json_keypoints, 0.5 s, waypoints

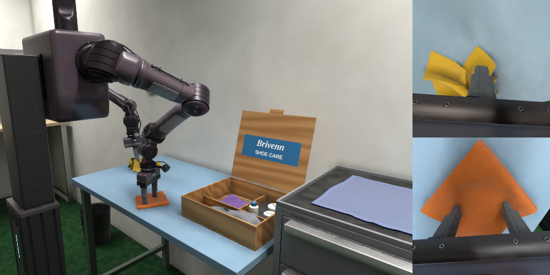R 303 -66 16, 0 0 -100, -92 -39 0, 65. L 482 296 82, 11 -1 -99, -90 43 -10, 0. Base. Camera -363 -1035 523, 71 68 -21, 69 -72 0
{"right": {"points": [303.0, -65.9, 136.3, 342.4, -49.6, 16.4, 264.4, -82.7, 16.2]}, "left": {"points": [469.2, 296.2, 201.0, 473.1, 299.8, 80.7, 491.1, 291.2, 82.7]}, "base": [0.0, 0.0, 0.000]}

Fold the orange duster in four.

{"right": {"points": [283.1, -64.0, 133.8, 313.2, -34.7, 13.6, 252.6, -94.0, 13.9]}, "left": {"points": [469.3, 296.0, 201.0, 473.3, 299.7, 80.7, 491.2, 291.1, 82.7]}, "base": [-0.1, 0.0, 0.000]}
